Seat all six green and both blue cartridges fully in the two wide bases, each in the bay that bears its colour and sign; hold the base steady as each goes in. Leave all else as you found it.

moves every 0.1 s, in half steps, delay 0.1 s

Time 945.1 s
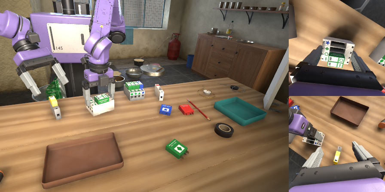C529 R429569375551582474454500411094e320519409 L463589393497600505587500550090e467484456

L502518501502626501500
L501518503502626501500
L503518503502628501500
L503518503502628501500
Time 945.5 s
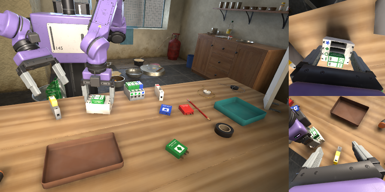C529 R429569375551582474454500411094e320519409 L463589393501600506599500485090e473485456

L503518503503628499500
L503518503501628498500
L503518503501628498500
L504518501501628498500
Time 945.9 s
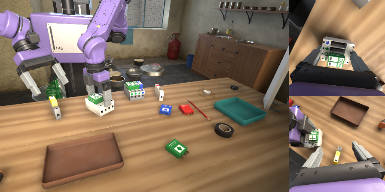C529 R429569375551582474454500411094e320519409 L462589393505600504566500425090e481487456

L504518501501626498500
L504518501501622498500
L504518501500614500500
L504518501500602500500
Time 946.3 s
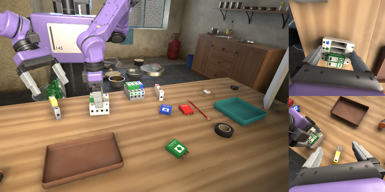C529 R429569375551582474454500411094e320519409 L462590393507600500505500400090e488490457

L504518501500582500500
L504518499500562500500
L504518499500540500500
L504518499500524500500
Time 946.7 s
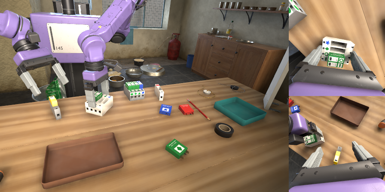C529 R429569375551582474454500411094e320519409 L462590393507600497463500407090e493492458

L504518501
L504518501500508500510
hold
hold
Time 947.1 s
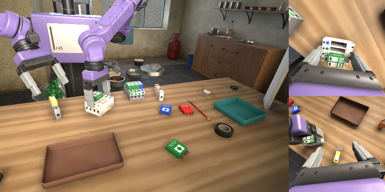C529 R429569375551582474454500411094e320519409 L462590393506600497457500410090e494492458

hold
hold
hold
hold
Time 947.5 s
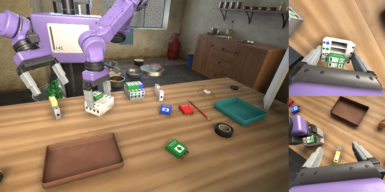C529 R429570374551582474454500411094e320519409 L463592393507600497456500410094e494493457

hold
L497496501500500500500
hold
L501500498
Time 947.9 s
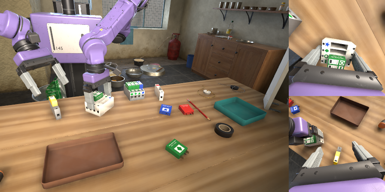C529 R429569374551582474454500411094e320519409 L463592393506600497456500410094e494493457

hold
hold
hold
hold
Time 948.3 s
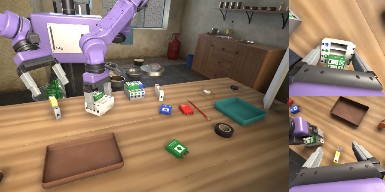C529 R429569374551582474454500411094e320519409 L463592393506600497456500410094e494493457

L502500501
hold
hold
L502476501
L500450500
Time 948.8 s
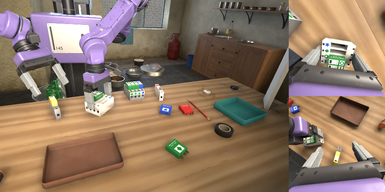C529 R429569374551582474454500411094e320519409 L463591393506600497456500410094e494493457

L501418498498496499500e509476530
L504406495498492499500e505474534
L515424482496476501500
L524456466493458502500
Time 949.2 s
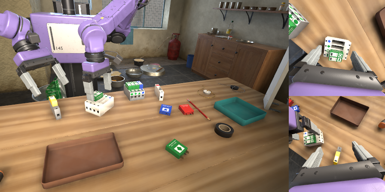C529 R429569374551582474454500411094e320519409 L464578392507600496459499409094e495489462

L542484445487432502500
L558496425480408504464
L575498411473386504500
R505500504 L587500405470374507500
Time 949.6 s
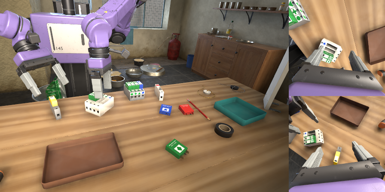C529 R429570374551582474454500411094e320519409 L472576382508599490502490400058e491488461

R528502522 L598500405468368508500
R558506547500498500500e545498486 L604502407465368509500
R600526579 L609506411461368510500
R628546601500496500500 L614510414458370511500
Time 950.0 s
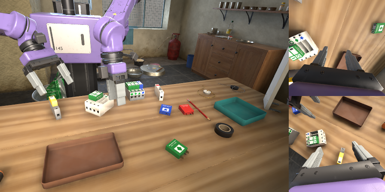C529 R436570380551582474455500411094e326518408 L487576368514597481567476430058e485490455

R629558604500496500500 L616516419456372512500
R611556591 L617520424453374514500
R572538561 L617524430450376517500e483548456
L616524434447380518500
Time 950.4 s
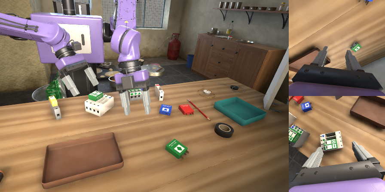C529 R455579395551582475456500410094e344519405 L506579356524593471596473496058e480496448

L613524442447386518500
R501502503 L604526449448396516500
R500502500500498500500 L588526460455416514500
L567524470462434512500
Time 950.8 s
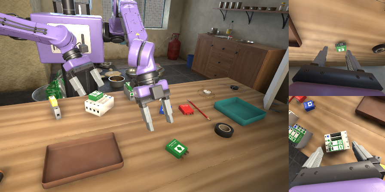C529 R456580396552582475456500410094e345519405 L523583347535586464582489556058e479505442

R500500500 L544516481474458508500
L527512490484474505500
hold
hold
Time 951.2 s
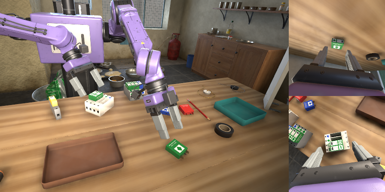C529 R456580396552582475457500410094e345520405 L529585345539583461570500571058e479510440

hold
hold
R499512502 L500512500
R499524502 L500526500
R499542502 L497542501499500497500
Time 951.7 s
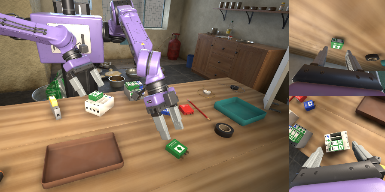C529 R456580396552582475457500410094e345520405 L529586345540583461570500571058e479510439

R499552502 L497552501
R499554502 L497552501
R499546502 L498546499
R500530500 L500530500
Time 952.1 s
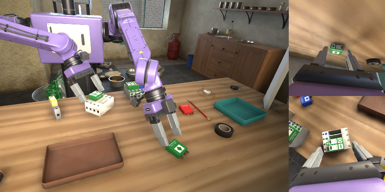C529 R456588396552582475457500410094e346524404 L528594345540583461570500571058e478514438

R500516500498500499484 L500516500500500500472
hold
hold
hold
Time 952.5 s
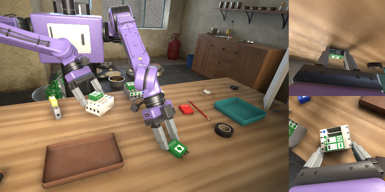C529 R456591396552582475457500410089e346525404 L528597345541582461570500571044e478515437

L500498500
L500486500
L500468500
L497434503503500503500
L489406513506498506500
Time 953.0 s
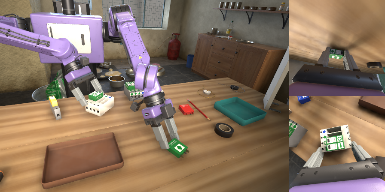C529 R456591396552582475457500410089e346525404 L528594345541583461570500571044e478513438

L467384533519494519500
L442378558531490532500
L409388585546486550500
L383404606556484564500
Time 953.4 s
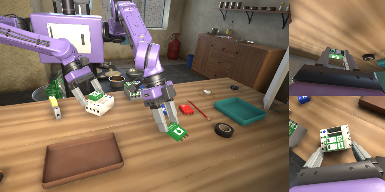C529 R456591396552581475457500410089e346525404 L523577350533590470568500574044e480502444

L364436618561482574500
L354464623564480579500
L348486621563480583500
L348496617562480585500
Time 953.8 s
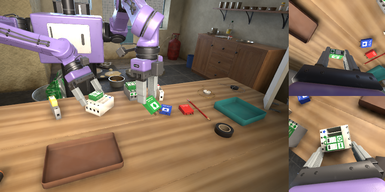C529 R456591396552581475457500410089e346525404 L502567368497600501559501581044e484498448

L349498609559480586500
L352498599555482586500
L365498585549482580500
L386496569541484571500
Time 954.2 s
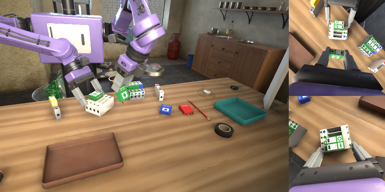C529 R456591396552582475457500410089e346525404 L478567385452584527550501587044e492500450

L418496548531488553500
L450498529520494534500
L474500514511496518500
hold
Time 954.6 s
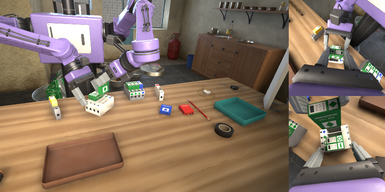C529 R456591396552582475457500410089e346525404 L465567392429562535544500590044e497502451

hold
hold
hold
L500506500
L500514500
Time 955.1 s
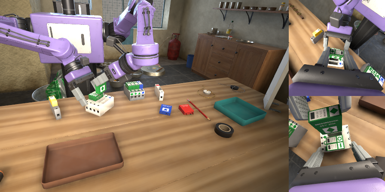C529 R456591396552582475457500410089e346525404 L464567392428560535543500590044e497503451

L500524500
L500528500
L500532500
L500532500
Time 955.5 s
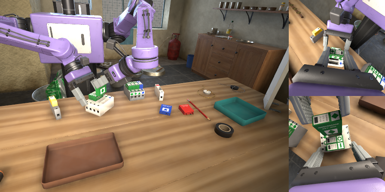C529 R456591396552582475457500410089e346525404 L464570392428560535543500590044e497504450

L501532498
L501532498
L500532500
L500530500
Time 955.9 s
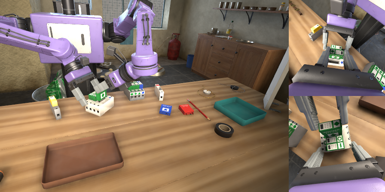C529 R456591396552582475457500410089e346525404 L464575392428560535543500590044e497507448

L500522500
L500514500
hold
hold
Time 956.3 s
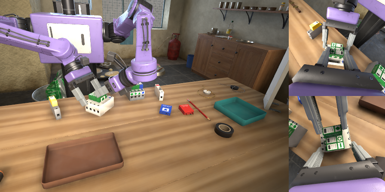C529 R456591396552582475457500410089e346525404 L464579392428560535543500590044e497508448

hold
hold
L500510500
L500522500
L500534500
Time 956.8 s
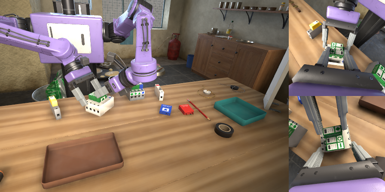C529 R456591396552582475457500410089e346525404 L464580392428560535543500590044e497508447

L500536500
L500536500501500498500
L500538500
L500536500
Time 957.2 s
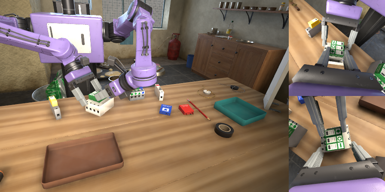C529 R456591396552582475457500410089e347525404 L464583392427559535544501590044e497511446

hold
hold
L500514500
L500502500499500496514
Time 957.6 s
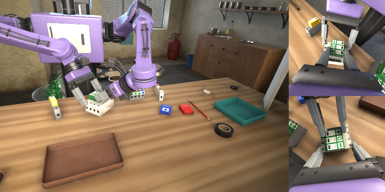C529 R456591396552582475457500410089e347525404 L464583392427559535544501590044e497511446

L500500500
hold
hold
L500494500
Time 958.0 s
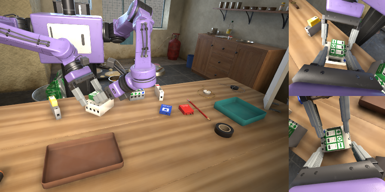C529 R456591396552581475457500410089e346525404 L464583392428560535544500590058e497510446

L501488498
L503476499
L507464498496500501500
L516458497487500500500
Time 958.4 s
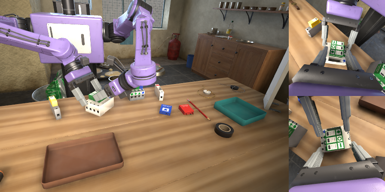C529 R456591396552582475457500410089e346525404 L465581392428560535544500590058e497508447

L543466492467504497500
L574478487445508494500
L615492486418516487500
L644498488400526478500
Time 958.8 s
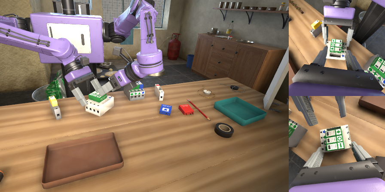C529 R456591396552582475457500410089e346525404 L474576391431569521547521586058e501502454

L664502495389536466500
L673504502386546457500
L673512515390556445500
L667522524397562437500
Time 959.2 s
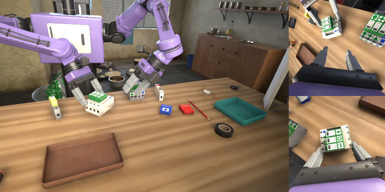C529 R456591396552582475457500410089e346525404 L500577391448584486570551550058e511494472

L656530532405568427500
L642534536413570420500
L619534536426566420500
L592532534441558427500
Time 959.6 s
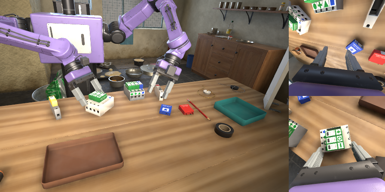C529 R456591396552582475457500410089e346525404 L524582397473586457596528497058e520495492

L559526525460542444500
L533520515476526464500
L514510507489514482500
hold
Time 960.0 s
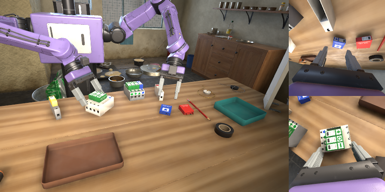C529 R456591396552582475457500410089e346525404 L531585400485583446597501475058e523497501

hold
hold
hold
L502514501
L504528501
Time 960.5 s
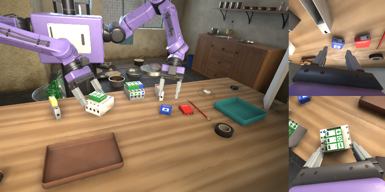C529 R456591396552582475457500410089e346525404 L532585400486583446597500474058e523497501

L504544499
L504552499
L503554499
L500548500
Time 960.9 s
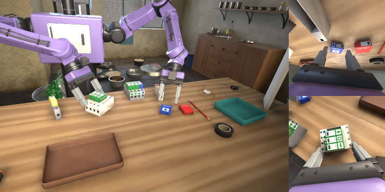C529 R456591396552582475457500410089e346525404 L532593400486583446597500474058e526501499

L500532500
L499516502500500500472
hold
hold
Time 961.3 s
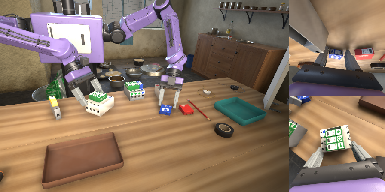C529 R456591396552582475457500410089e346525404 L532597400486583446597500474044e527503498

hold
L500498500
L500486500
L498466499
L494430498504498499500
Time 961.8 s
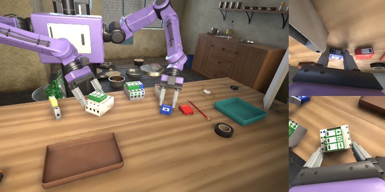C529 R456591396552582475457500410089e346525404 L532595400486583446597500474044e526502498

L484400497511492498500
L462378493527476495500
L434374490547460493500e351366430
L401388485570440494500e311376385
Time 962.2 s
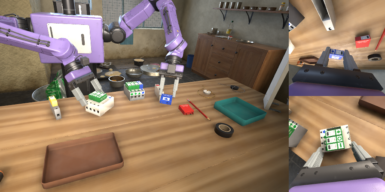C529 R456591396552582475457500410089e346525404 L528578400492589454599501484044e514487495

L376412481585426498500e303420352
L359448479595416507500
L349476478597414519500
L346494479596412533500
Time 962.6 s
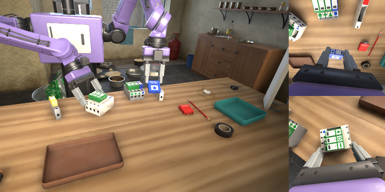C529 R456591396552581475457500410089e347525404 L509567397499600499596501527044e486478471

L347500477593412544500
L349502478587414555500
L355502478578416563500
L370502483565422564500
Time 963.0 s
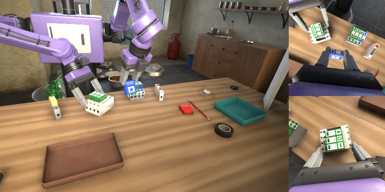C529 R456591396552582475457500410089e346525404 L484567393464586536572501569044e485494451

L391500486551432562500
L421498490534448548500
L450498491521466532500
L475498493511482518500
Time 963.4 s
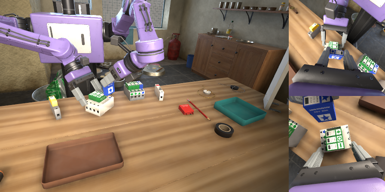C529 R456591396552582475457500410089e346525404 L470567391431563537547500588044e492503448

L489500496
hold
hold
hold
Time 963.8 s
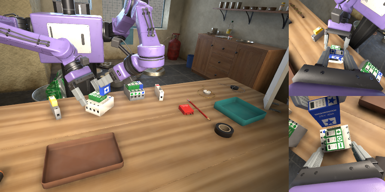C529 R456591396552582475457500410089e346525404 L468567390428559536544500590044e493504448

L500508500501500503500
L498514499
L498522499501500504500
L498528499
L500530500
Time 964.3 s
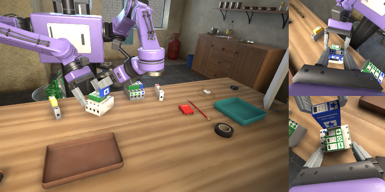C529 R456591396552582475457500410089e346525404 L468569390427558536544500590044e493506447

L500530500
L500530500
L500532500
L500532500
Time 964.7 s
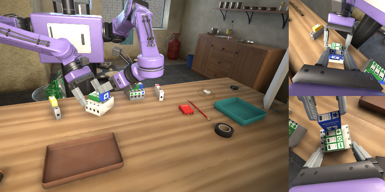C529 R456591396552582475457500410089e346525404 L468574390426557536544500590044e493508446

L500530500
L500522500
hold
hold
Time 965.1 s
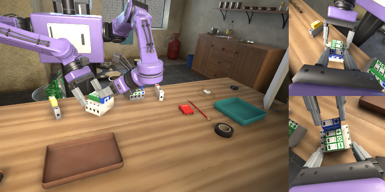C529 R456591396552582475457500410089e346525404 L468578390426558536544500590044e493510445

hold
L500512500
L500524500
L500534500
L500536500
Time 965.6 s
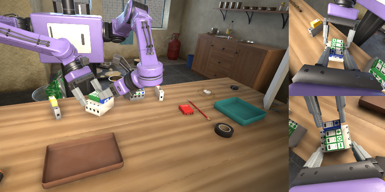C529 R456591396552582475457500410089e346525404 L468581390426557536544500590044e493511444

L500536500
L500538500
L500536500501500498500
hold
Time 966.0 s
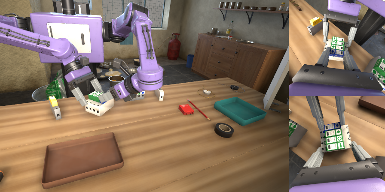C529 R456591397552582475456500410089e347525404 L468583390426556536544501590044e494514443

hold
hold
L500514500
R500502500499500502510 L500504500501500496514
L500502500
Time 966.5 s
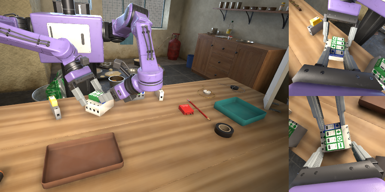C529 R456591397552582475456500410089e346525404 L468583390426556536544501590044e494514443

L498496499
hold
R499494502 L499494502
R500484500 L500488500
